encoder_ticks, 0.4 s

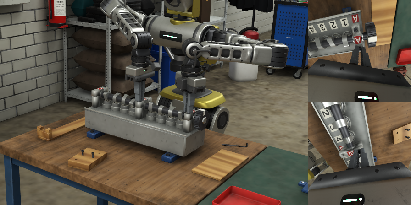R joints 117 -14 -118 69 -51 72 155, 418 120 181, 0 0 -100, 100 8 0, 8. L joints 99 71 -93 113 95 -94 -154, 391 323 183, 0 0 -100, 27 96 0, 8. Torso joints 396. Base. Camera 1694 1295 738, -72 -62 -31, -66 75 4
3377,1891,711,2834,1463,2864,3811,8,3178,2860,993,3331,3129,974,292,8,396,0,0,2048

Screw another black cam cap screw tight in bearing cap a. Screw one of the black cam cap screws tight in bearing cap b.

3376,1890,710,2831,1465,2865,3815,23,3177,2861,994,3332,3129,975,284,18,396,0,0,2048
